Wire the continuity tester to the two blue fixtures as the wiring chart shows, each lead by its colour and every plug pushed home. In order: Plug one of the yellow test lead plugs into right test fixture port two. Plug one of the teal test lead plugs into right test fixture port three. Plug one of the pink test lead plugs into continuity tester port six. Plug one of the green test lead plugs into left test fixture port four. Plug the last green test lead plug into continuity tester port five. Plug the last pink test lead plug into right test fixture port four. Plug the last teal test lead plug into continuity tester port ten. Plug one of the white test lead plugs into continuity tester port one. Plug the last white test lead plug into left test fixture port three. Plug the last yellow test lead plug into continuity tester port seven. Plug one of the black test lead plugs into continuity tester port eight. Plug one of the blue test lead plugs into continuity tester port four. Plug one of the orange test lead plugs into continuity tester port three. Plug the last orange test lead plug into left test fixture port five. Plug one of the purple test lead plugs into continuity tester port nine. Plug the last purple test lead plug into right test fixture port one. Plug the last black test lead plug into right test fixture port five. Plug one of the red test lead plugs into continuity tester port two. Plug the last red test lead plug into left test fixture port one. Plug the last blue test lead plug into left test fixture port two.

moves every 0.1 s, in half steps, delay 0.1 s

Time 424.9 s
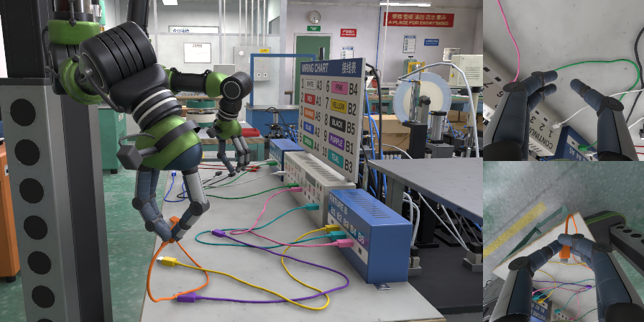C512 R477552380499600501407499537001t500490643i512501641m488516647e418500461 L496570541522597487426525562020t500519645i512482646m488482646e419498571

L449526319483454506500
L447522317483448508500
L443520318484440512500
L439516319486430514500
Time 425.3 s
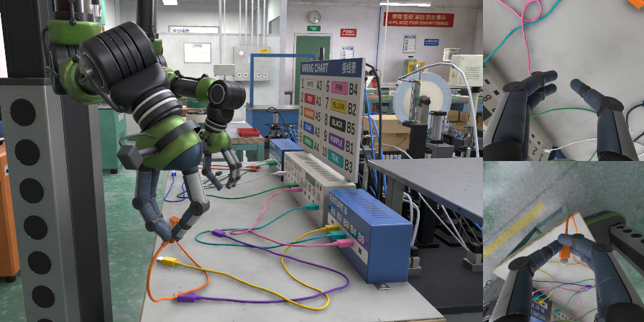C512 R477552380499600501407499537001t500490643i512501641m488516647e418500461 L488575508524596485411528537020t500519645i512482646m488482646e432500569

L435512321488420518500
L434508327491410521500
L437504337491402523500
L445502350493398525500
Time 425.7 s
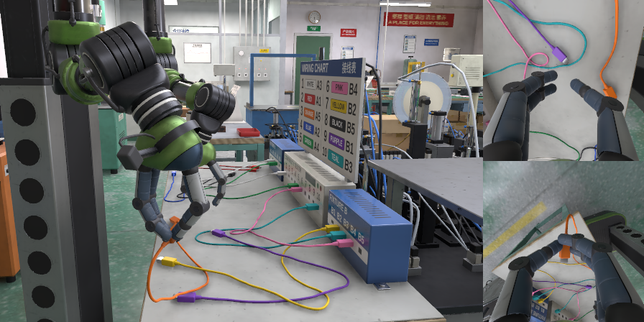C512 R477552380499600501407499537001t500490643i512501641m488516647e418500461 L480577484523597490403523500020t500519645i512482646m488482646e439500561

L453500363493396525500
L463500374495396525500
L470500383495396525500
L473502391496398527500
